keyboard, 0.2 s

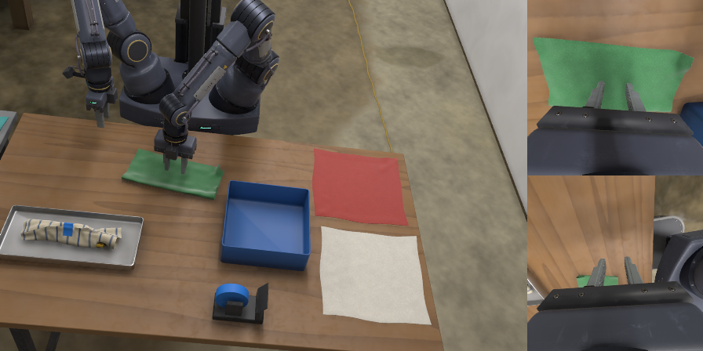R -335 1141 1245, 0 100 0, 11 0 99, 34. L -112 1212 1140, 1 100 1, 98 -1 -19, 39. Base. Camera 1248, 9 73 68, 99 -12 0

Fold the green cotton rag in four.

L> a3 f13
